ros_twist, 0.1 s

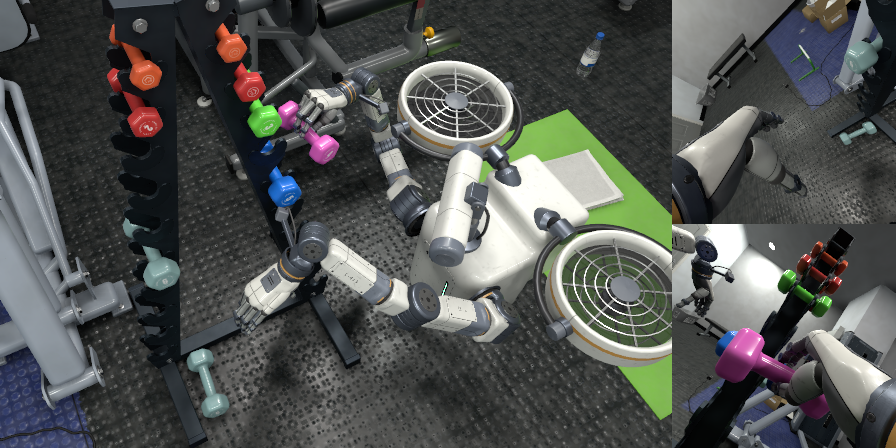R 256 -408 765, 79 18 -58, 56 13 82, 18, tips 14 25 125, 24 57 125, 5 59 123, -10 43 56, -22 42 51. L 530 -37 728, 0 0 -100, -100 0 0, 96, tips 15 12 123, 21 -106 124, 4 -106 125, -13 -107 122, -28 -104 102. Camera 707 514 1872, -29 -48 -83, -88 48 3

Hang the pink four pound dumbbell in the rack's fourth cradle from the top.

right_twist: {linear: {x: 0.074, y: 0.074, z: 0.246}, angular: {x: -0.01, y: -0.14, z: -0.13}}
right_gripper: {position: 0.003}
right_thumb: {thumb_x: 0.000, thumb_y: 0.000, thumb_z: 0.000}
right_index: {index_x: 0.000, index_y: 0.000, index_z: 0.000}
right_middle: {middle_x: 0.000, middle_y: 0.000, middle_z: 0.000}
right_ring: {ring_x: 0.000, ring_y: 0.000, ring_z: 0.000}
right_little: {little_x: 0.000, little_y: 0.000, little_z: 0.000}
left_twist: {linear: {x: 0.000, y: 0.000, z: 0.000}, angular: {x: 0.00, y: 0.00, z: 0.00}}
left_gripper: {position: 0.096}
left_thumb: {thumb_x: 0.000, thumb_y: 0.000, thumb_z: 0.000}
left_index: {index_x: 0.000, index_y: 0.000, index_z: 0.000}
left_middle: {middle_x: 0.000, middle_y: 0.000, middle_z: 0.000}
left_ring: {ring_x: 0.000, ring_y: 0.000, ring_z: 0.000}
left_little: {little_x: 0.000, little_y: 0.000, little_z: 0.000}
